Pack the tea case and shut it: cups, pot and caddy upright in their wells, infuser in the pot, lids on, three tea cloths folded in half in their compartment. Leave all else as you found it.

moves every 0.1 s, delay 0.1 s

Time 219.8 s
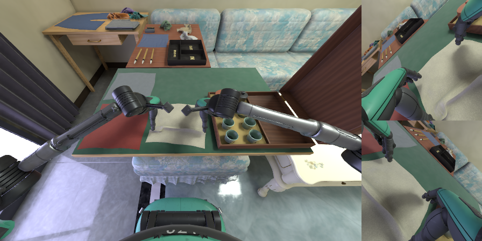C554 R519606328500600500482500598096t515488623i521606624m504607625r488607622l472603603e604559270 L472604330500600501484501401096t515512623i521395625m504394626r487393622l473398604e398575259 E500542

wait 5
R499503499
R499507499
R499509499
R499509499
R500507499
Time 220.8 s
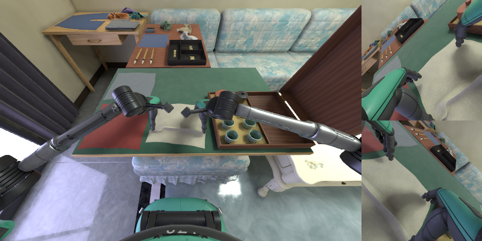C554 R519607328500600500482500598096t515488623i521606624m504607625r488607622l472603603e604560269 L472604330500600501484501401096t515512623i521395625m504394626r487393622l472398604e398575259 E500542

R500505499
R500505500
R500504500
R500502500
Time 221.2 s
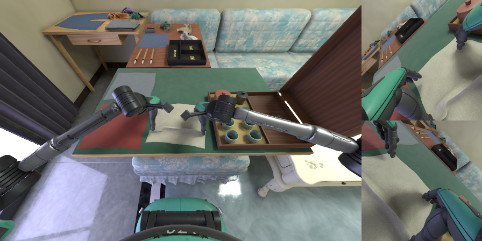C554 R519611327500600500482500598096t515488623i521606624m504607625r488607622l472603603e603561269 L472604330500600501484501401096t515512623i521395625m504394626r487393622l472398604e398575259 E500542

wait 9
Rm500499501
hold
hold
hold
hold
hold
Rm501500500
hold
hold
hold
hold
Rt500504501i500496501m500498499r500499500l500499501
Rt500511502i500491502m500495500r500495500l500496502
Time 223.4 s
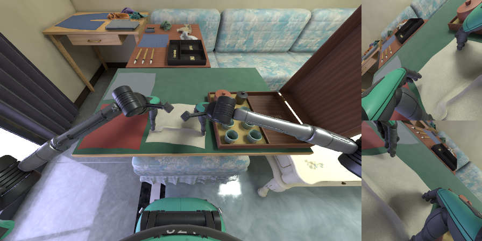C554 R519611327500600500482500598096t515488623i521606624m504606626r488607622l472603603e603562269 L472604330500600501484501401096t515512623i521395625m504394626r487393622l472397603e398575259 E500542

Ri500492501
Rt500508501i500494500m500494500r500496500l500498501
Rt500506500i500496500r500496500
Rt500505500i500496500m500495500r500496500
